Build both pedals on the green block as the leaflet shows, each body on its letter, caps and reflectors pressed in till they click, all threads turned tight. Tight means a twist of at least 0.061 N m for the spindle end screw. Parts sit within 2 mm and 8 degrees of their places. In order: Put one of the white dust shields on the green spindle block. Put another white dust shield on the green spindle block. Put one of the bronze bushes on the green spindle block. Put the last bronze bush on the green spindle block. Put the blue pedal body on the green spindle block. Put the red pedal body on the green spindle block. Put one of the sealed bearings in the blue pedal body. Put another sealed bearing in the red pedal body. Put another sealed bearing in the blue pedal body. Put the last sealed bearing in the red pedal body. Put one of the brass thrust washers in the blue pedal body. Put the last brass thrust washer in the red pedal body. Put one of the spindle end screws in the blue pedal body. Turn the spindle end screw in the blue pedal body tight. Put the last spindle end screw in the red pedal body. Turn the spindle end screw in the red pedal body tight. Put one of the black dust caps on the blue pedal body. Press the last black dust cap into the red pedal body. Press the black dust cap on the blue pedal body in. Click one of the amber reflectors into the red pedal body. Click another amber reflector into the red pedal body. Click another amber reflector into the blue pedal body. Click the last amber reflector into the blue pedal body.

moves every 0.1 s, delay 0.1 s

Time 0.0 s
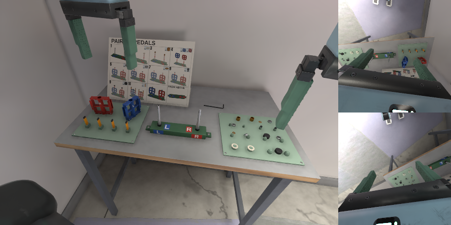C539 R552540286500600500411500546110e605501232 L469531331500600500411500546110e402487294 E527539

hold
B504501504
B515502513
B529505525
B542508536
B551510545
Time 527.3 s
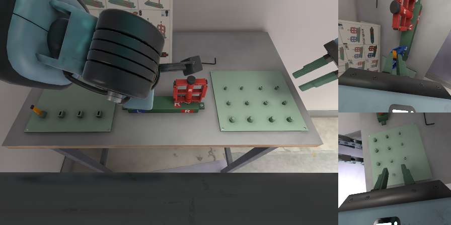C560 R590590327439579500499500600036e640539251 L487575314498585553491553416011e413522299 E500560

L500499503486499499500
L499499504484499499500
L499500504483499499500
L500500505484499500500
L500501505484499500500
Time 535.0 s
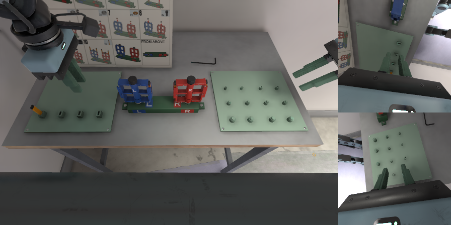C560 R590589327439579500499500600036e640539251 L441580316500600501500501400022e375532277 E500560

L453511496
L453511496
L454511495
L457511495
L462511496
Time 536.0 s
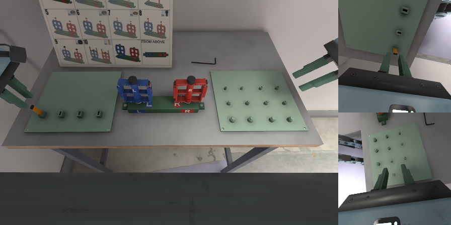C560 R590590326439579500499500600036e640539251 L403591312500600501500501400022e358539249 E500560

L500501500
hold
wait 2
L500502499
L501505499499500500500
L501507499
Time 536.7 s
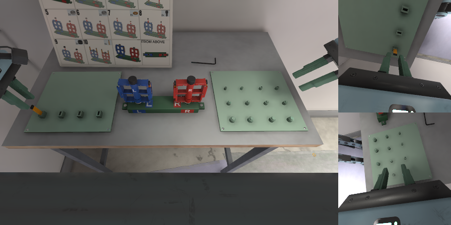C560 R590590327439579500499500600036e640539251 L403592312500600500501500400022e358539249 E500560

L501508500
L500509500
L500508499
L500507499
L500506500
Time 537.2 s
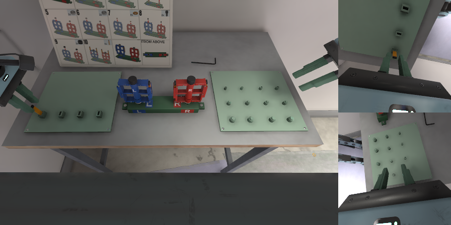C560 R590590327439579500499500600036e640539251 L403597311500600500501500400022e358540250 E500560

L500505500
L500503500e501497502
hold
hold
hold
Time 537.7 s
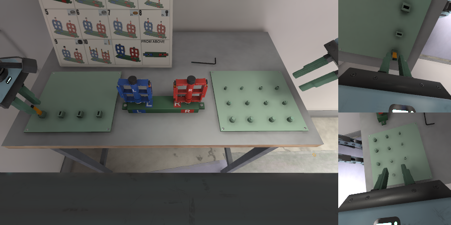C560 R590590326439579500499500600036e640539251 L403598312500600500501500400022e358539250 E500560

L500500500500501500478
hold
L500500500500500500500
hold
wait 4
L500497500
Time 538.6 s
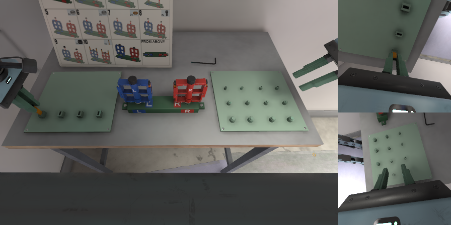C560 R590589326439579500499500600036e640539251 L403598312500600500500500400011e358539250 E500560

L500494500
L500489500
L501485500
L504485500501500500500
L508486500502500500500
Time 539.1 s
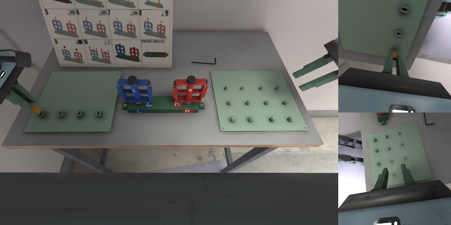C560 R590589326439579500499500600036e640539251 L404593312500600500500500400011e358538250 E500560

L519486501505500499500
L530485501509500499500
L539483502511499499500
L544481502512499498500
L546480502513500498500e510490520
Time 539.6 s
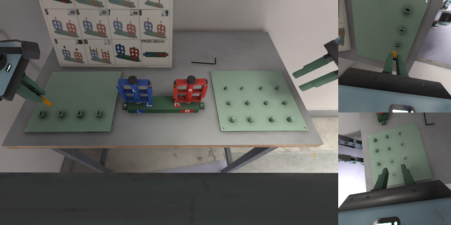C560 R590589326439579500499500600036e640539251 L418585312501599514501514401011e360537253 E500560

L546480501513500498500
L546480501513500498500
L546481501513500498500
L546479502513499498500
L545480501513499498500e528486534
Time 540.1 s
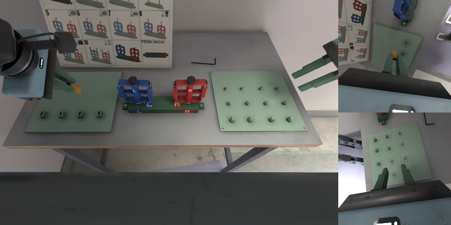C560 R590590327439579500499500600036e640539252 L443574313504593538502538407011e367533267 E500560

L542483501512500499500
L537486501511500499500
L528493501508500498500
L517501502505500499500
L508504502
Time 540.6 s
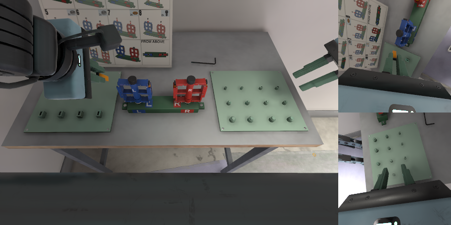C560 R590589326439579500499500600036e640539251 L462567313506584554504554416011e382527283 E500560

L503504501
hold
L500501500
L500501500
hold
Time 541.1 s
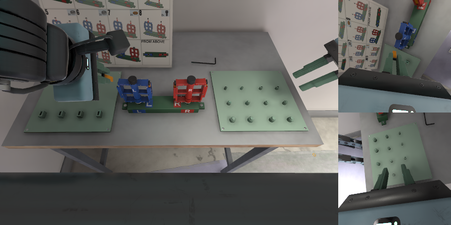C560 R590589326439579500499500600036e640539251 L464568314505583555504555417011e384528285 E500560

hold
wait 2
L501501502501501500500
L502503503501502499500
L502505504500502499500
L502506503500502499500
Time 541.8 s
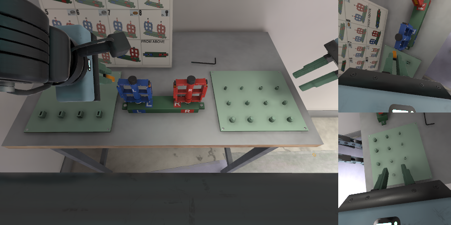C560 R590590326439579500499500600036e640539251 L464569314507583556503556417011e384528285 E500560

L503506502
L503506500500501500500
L503505500
L502504500
L501504500
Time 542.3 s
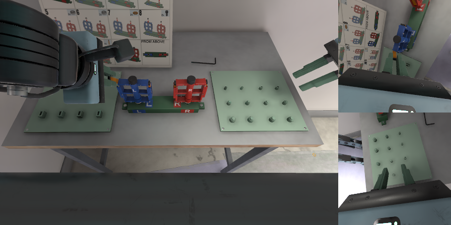C560 R590589326439579500499500600036e640539251 L466572315508583556502556417011e384531285 E500560

L501505500
L501505500
L501504500
L500503500
L500502500
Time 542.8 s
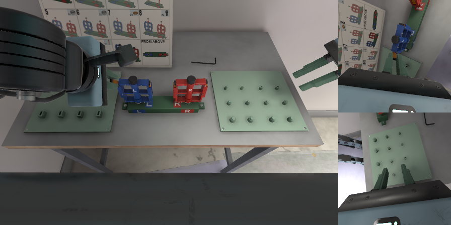C560 R590589326439579500499500600036e640539251 L466575315508583555502556417011e385532286 E500560

hold
hold
L500501500
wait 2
L500500500496500500500
L500500500493501500500
L501499501489501501500e503491501
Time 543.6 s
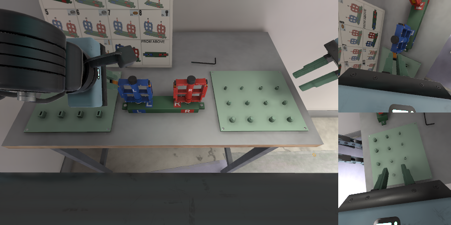C560 R590589326439579500499500600036e640539251 L466575315508584554502554416011e385532286 E500560

L501499503486501502500
L500499504484501503500
L500499505483501502500
L500500505483501502500
L500501505484501503500
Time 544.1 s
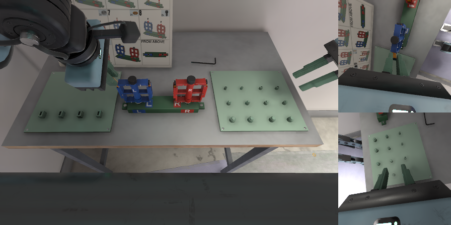C560 R590590326439579500499500600036e640539251 L466574317506595531499531405011e387529287 E500560

L500502504484501503500
L501503504485500503500
L501503504488500502500
L500503503492500502500
L500502502496500501500
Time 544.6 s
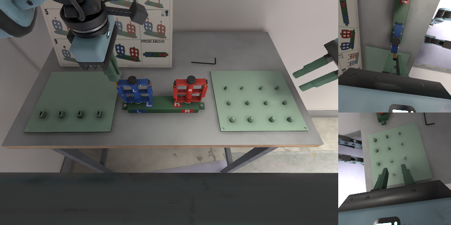C560 R590590326439579500499500600036e640539251 L467574319502600503497503400011e394529292 E500560

hold
hold
hold
L499502500
L499505501500499500500
L499508501500497501500
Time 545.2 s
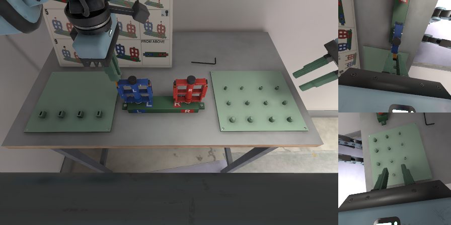C560 R590589326439579500499500600036e640539251 L467575320501600500497500400011e395530292 E500560

L500509501500497501500
L500508501
L500505501
hold
L500501500500500500510
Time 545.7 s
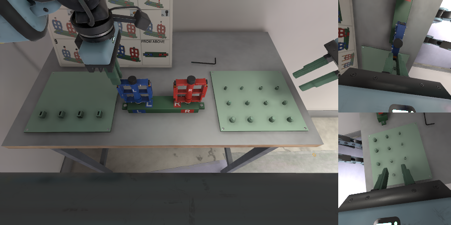C560 R590589326439579500499500600036e640539251 L466579320501600500500500400011e395532293 E500560

L500501500500500500507
hold
hold
L500499500
L500496500
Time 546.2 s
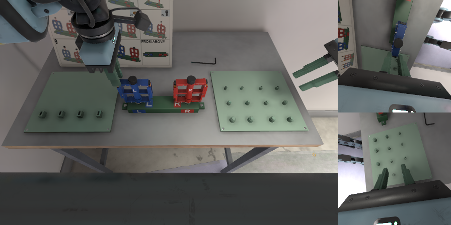C560 R590589326439579500499500600036e640539251 L466579320501600500500500400018e395532293 E500560

L500492500
L500490500
L500491500500500500482
L499495500
L497498500
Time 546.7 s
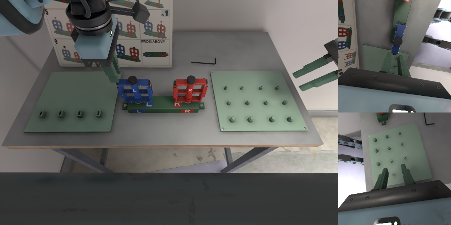C560 R590589326439579500499500600036e640539251 L466575320501600500500500400011e395530293 E500560

L494500500
L493501500501499501500
L495503500
L498506500
L499509500
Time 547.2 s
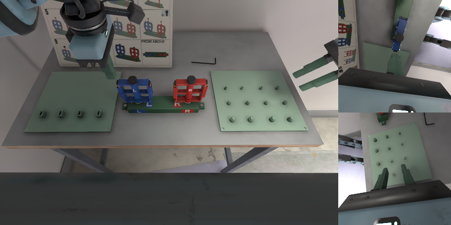C560 R590589326439579500499500600036e640539251 L464576320500600500501500400000e393530292 E500560

L500511500
L500511500
L500511500
L500509500
L500510500
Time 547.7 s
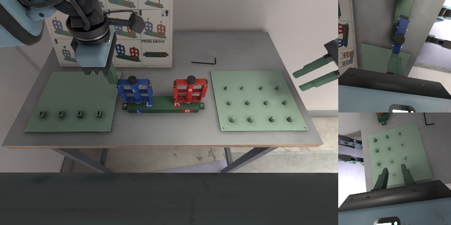C560 R590589327439579500499500600036e640539252 L464580321500600501501501400000e393533292 E500560

L500510500
hold
hold
L500506499e500499500
L500502499
L500494500
